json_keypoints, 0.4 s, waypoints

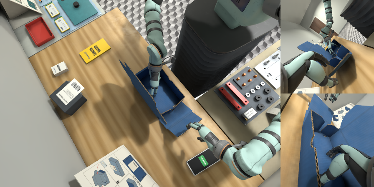R 440 97 13, 1 1 -100, 64 77 1, 75, tips 12 -5 104, 17 81 105, 3 82 104. L 421 373 122, 20 -28 -94, -15 94 -32, 47, tips 13 -9 105, 18 -68 106, 3 -69 105. Base. Camera 616 355 841, -11 -30 -95, -88 48 -5
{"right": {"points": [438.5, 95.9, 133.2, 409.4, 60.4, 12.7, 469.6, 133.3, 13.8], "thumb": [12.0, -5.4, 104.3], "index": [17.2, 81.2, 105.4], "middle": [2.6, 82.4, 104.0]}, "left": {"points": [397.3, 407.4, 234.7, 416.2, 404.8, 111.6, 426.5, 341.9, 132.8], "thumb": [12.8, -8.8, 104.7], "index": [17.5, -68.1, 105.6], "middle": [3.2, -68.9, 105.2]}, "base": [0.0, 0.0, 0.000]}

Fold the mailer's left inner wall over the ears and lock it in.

{"right": {"points": [439.1, 96.1, 121.1, 409.3, 59.8, 1.3, 468.2, 131.5, 0.9], "thumb": [13.0, -3.4, 104.3], "index": [18.1, 82.1, 105.4], "middle": [3.5, 82.4, 105.0]}, "left": {"points": [391.7, 416.8, 213.5, 418.9, 399.4, 96.2, 426.9, 362.5, 110.5], "thumb": [12.6, -23.5, 104.7], "index": [17.5, -54.6, 105.8], "middle": [3.2, -56.9, 105.3]}, "base": [0.1, 0.1, 0.000]}
